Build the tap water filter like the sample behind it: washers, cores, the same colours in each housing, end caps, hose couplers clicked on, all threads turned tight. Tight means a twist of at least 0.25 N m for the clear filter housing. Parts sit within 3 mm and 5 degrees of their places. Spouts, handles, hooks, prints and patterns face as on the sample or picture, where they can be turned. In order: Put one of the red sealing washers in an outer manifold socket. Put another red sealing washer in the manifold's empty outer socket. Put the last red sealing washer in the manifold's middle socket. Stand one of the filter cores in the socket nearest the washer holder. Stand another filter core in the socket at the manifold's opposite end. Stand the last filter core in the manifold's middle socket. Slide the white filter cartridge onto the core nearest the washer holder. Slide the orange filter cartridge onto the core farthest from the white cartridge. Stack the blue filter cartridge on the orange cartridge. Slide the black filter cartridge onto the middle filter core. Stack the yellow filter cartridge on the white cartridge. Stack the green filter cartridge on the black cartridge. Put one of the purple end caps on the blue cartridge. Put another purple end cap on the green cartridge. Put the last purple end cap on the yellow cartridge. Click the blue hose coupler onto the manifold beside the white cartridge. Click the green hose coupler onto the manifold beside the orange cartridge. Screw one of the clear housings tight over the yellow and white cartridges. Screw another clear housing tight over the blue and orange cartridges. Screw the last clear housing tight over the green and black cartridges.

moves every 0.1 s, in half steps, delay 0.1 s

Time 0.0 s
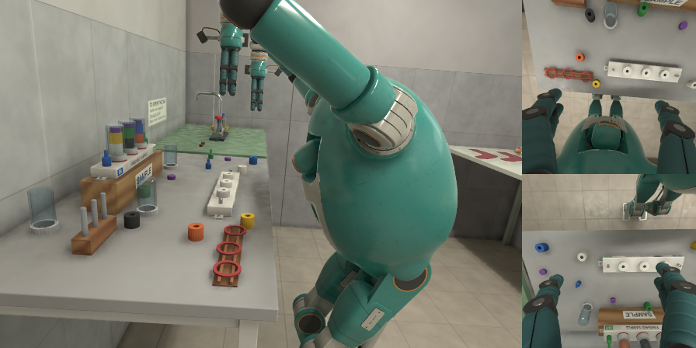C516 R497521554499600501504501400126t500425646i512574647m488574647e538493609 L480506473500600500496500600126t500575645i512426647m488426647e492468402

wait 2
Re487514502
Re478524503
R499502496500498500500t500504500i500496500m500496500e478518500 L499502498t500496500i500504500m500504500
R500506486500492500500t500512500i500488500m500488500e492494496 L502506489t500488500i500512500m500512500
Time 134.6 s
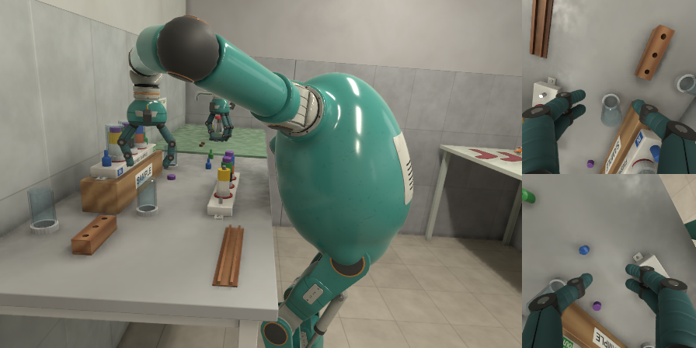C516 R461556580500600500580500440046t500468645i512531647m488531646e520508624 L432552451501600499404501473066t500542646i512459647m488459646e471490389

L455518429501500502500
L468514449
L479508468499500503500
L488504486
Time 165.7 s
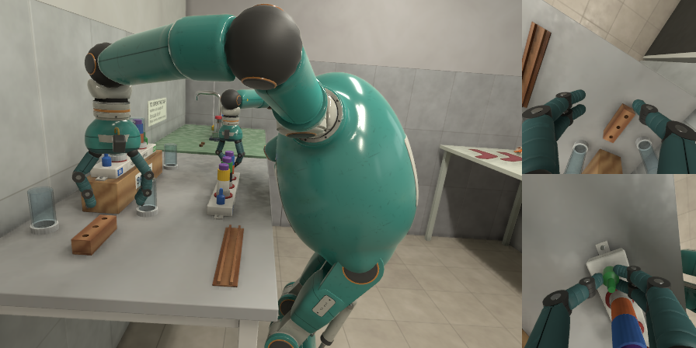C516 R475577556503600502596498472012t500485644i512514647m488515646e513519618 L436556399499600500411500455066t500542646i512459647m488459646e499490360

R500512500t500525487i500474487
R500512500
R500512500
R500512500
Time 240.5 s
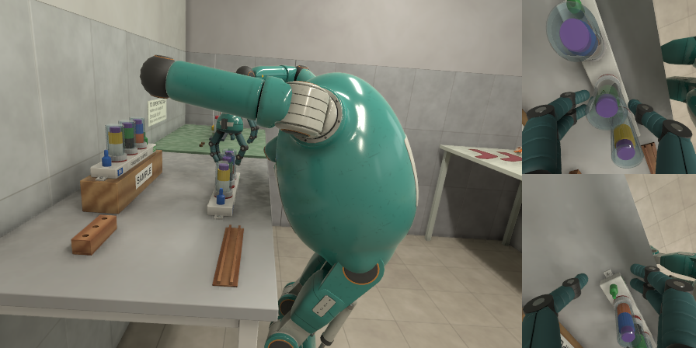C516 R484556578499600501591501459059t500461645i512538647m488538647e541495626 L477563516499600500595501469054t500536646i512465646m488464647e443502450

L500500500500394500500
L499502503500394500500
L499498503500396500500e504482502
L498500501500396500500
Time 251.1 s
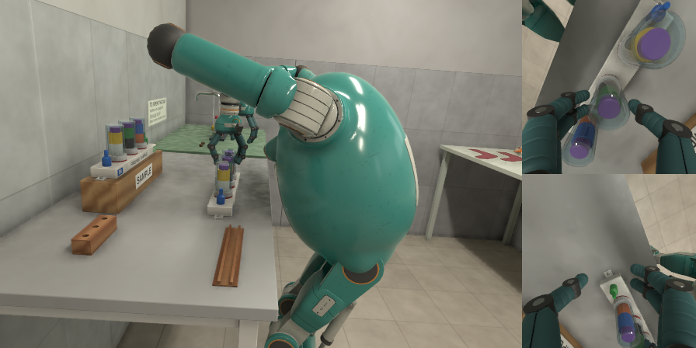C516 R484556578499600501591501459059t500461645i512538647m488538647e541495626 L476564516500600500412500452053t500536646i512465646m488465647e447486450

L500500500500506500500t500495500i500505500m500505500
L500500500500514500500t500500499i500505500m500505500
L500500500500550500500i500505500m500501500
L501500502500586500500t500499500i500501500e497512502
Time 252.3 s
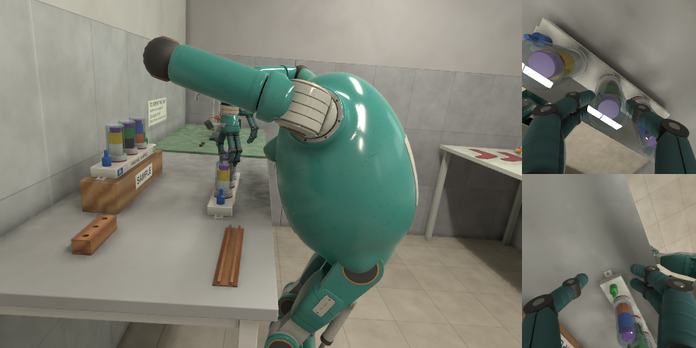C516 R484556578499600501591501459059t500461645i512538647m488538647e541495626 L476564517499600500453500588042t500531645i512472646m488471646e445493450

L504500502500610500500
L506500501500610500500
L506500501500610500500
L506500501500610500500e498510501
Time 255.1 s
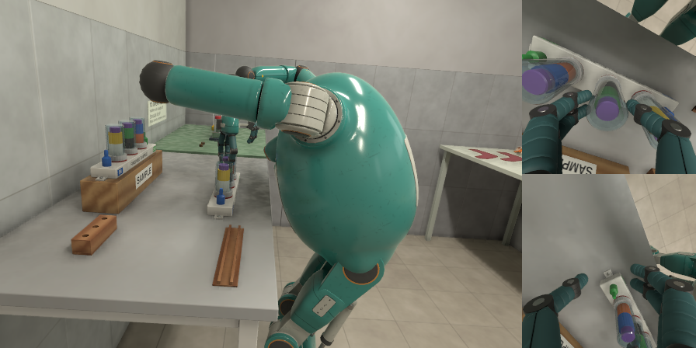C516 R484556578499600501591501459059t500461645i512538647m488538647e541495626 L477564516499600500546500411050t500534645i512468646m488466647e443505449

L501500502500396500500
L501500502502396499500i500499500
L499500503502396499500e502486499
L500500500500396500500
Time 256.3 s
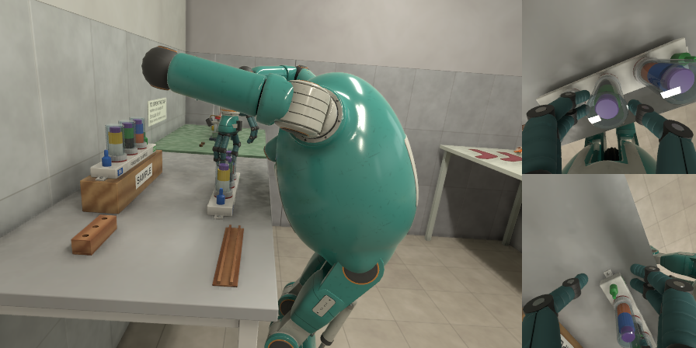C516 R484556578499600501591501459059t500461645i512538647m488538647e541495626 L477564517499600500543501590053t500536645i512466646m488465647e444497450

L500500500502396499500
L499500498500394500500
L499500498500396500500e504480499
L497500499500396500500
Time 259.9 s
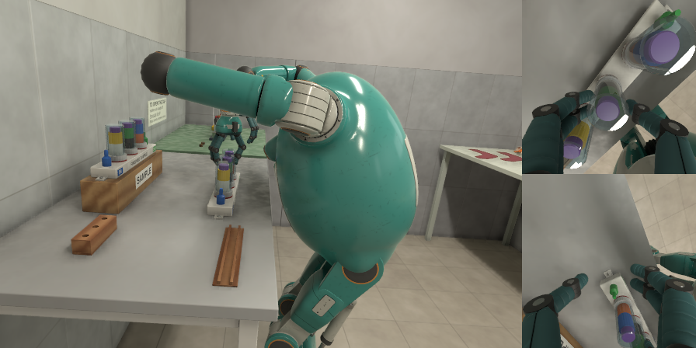C516 R484556578499600501591501459059t500461645i512538647m488538647e541495626 L476565517499600500587501550042t500530645i512471647m488471646e444500450

L503498498500606500500
L503498498500578500500
L503500498500550500500
L504500499500534500500
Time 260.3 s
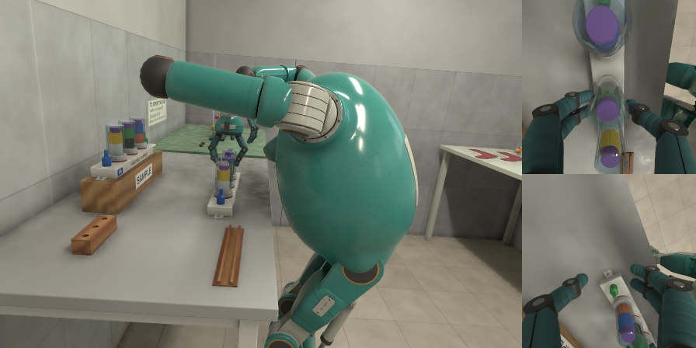C516 R484556578499600501591501459059t500461645i512538647m488538647e541495626 L477565517499600500599501486042t500530645i512471647m488471646e443502450

L503498498500530500500
L502498499500530500500
L502500499500530500500
L503500498500532500500
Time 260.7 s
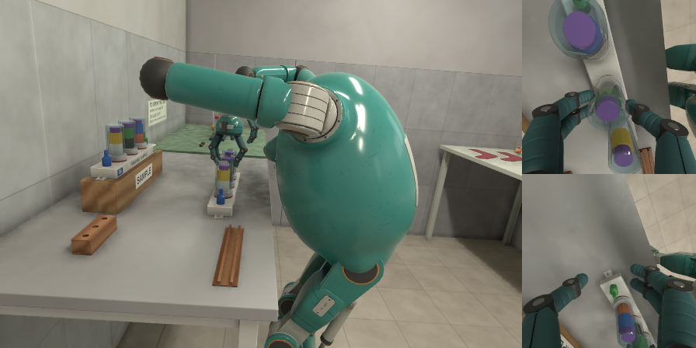C516 R484556578499600501591501459059t500461645i512538647m488538647e541495626 L477565516499600500593501464042t500530645i512470647m488471646e443503449

L503500498499532498500
L503498501499524498500i500518495m500515496
L501500502500492500500
hold
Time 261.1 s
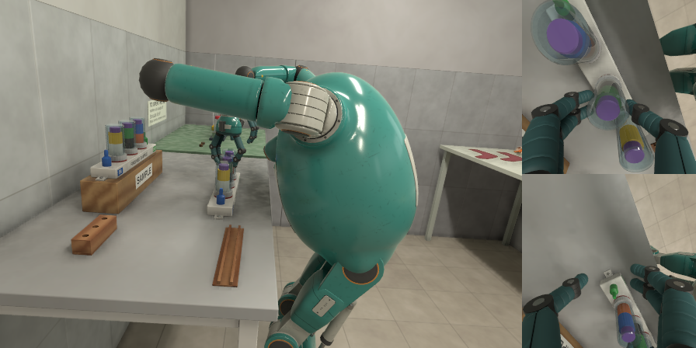C516 R484556578499600501591501459059t500461645i512538647m488538647e541495626 L476565516500600500587500450042t500530645i512470647m488472646e443504449

hold
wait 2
Lt500489498i500511498m500509499
L501498502t500498500i500502500m500502500
L501494502t500501500i500499500m500499500
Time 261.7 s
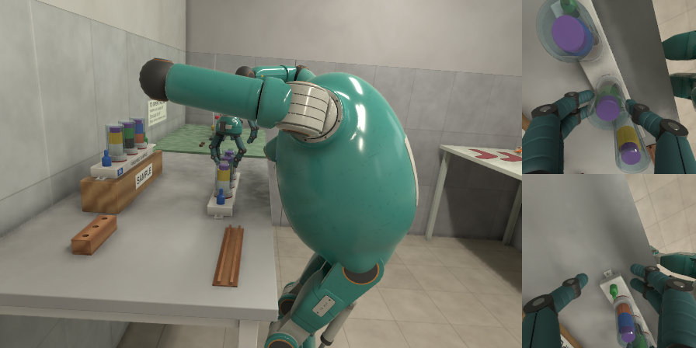C516 R484556578499600501591501459059t500461645i512538647m488538647e541495626 L476565516499600500589501455043t500530645i512470647m488471646e443504449

L503492501t500502500i500498500m500498500
L501482502t500503500i500497500m500497500
L499470498t500506500i500494500m500494500
L496454491t500514500i500486500m500485500
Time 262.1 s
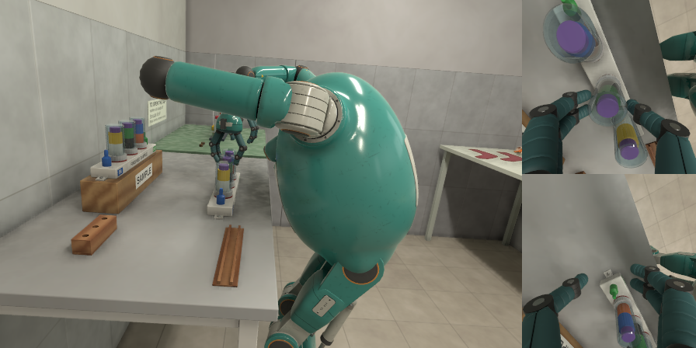C516 R484556578499600501591501459059t500461645i512538647m488538647e541495626 L477563516499600500589500455048t500532645i512467647m488468647e443503449

L494444477t500515500i500486500m500485500
L488440453
L481442429
L476450415500500500500
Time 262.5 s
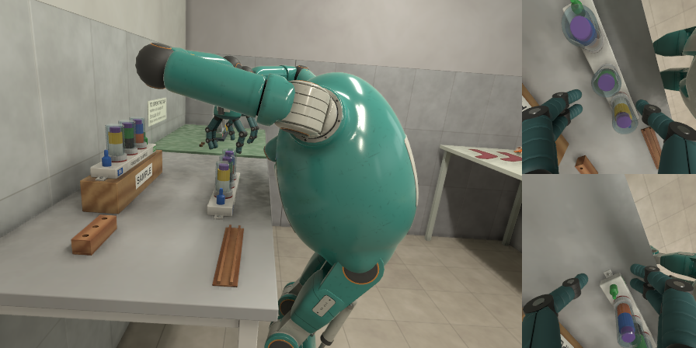C516 R484556578499600500591501459059t500461645i512538647m488538647e541495626 L475552511499600500589501455076t500547646i512454647m488454647e443497443

L475458409e508478398
L475464409e516478395
L475466409
L476472415
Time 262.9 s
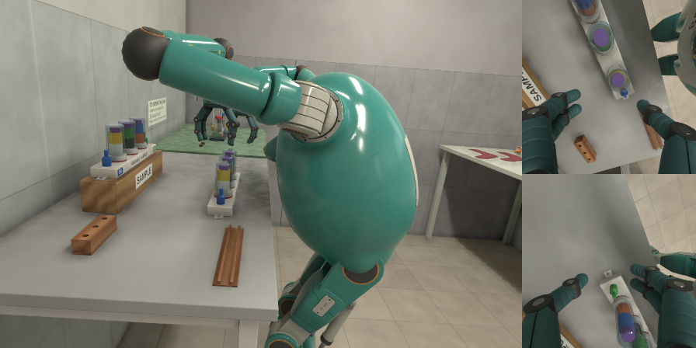C516 R484556578499600500591501459059t500461645i512538647m488538647e541495626 L469541490499600501589501455079t500549645i512452647m488452647e445492421

L480476424
L486484447
L490490468
L496496483
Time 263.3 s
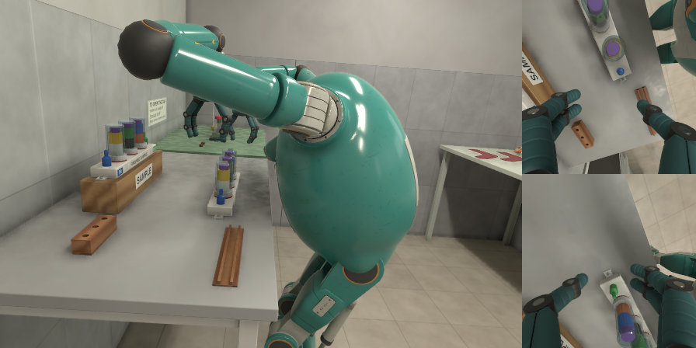C516 R484556578499600500591501459059t500461645i512538647m488538647e541495626 L466537475499600501589501455079t500549645i512452647m488452647e451491403

hold
L500500500
hold
hold
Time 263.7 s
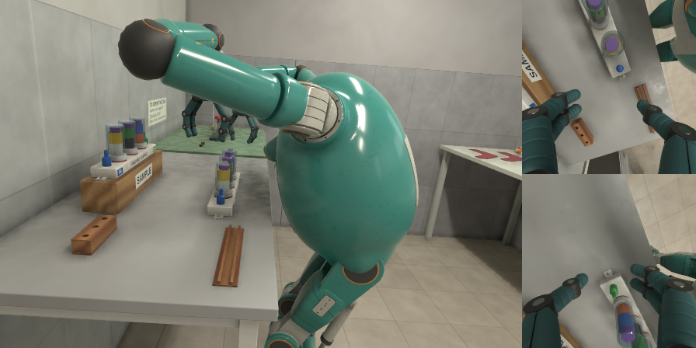C516 R484556578499600501591501459059t500461645i512538647m488538647e541495626 L466536474500600501589501455079t500549645i512452647m488452647e452491401

hold
hold
hold
hold
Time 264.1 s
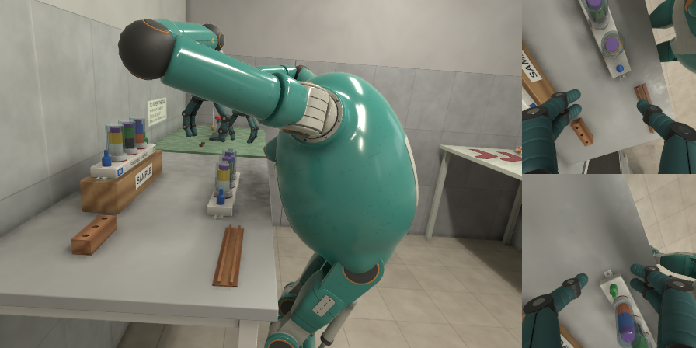C516 R484556578499600501591501459059t500461645i512538647m488538647e541495626 L466536474500600501589501455079t500549645i512452647m488452647e452491401

hold
hold
hold
hold
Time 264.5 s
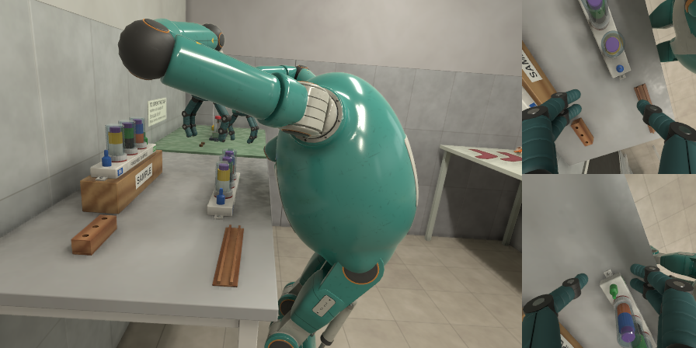C516 R484556578499600501591501459059t500461645i512538647m488538647e541495626 L466536474500600501589501455079t500549645i512452647m488452647e452491401

done
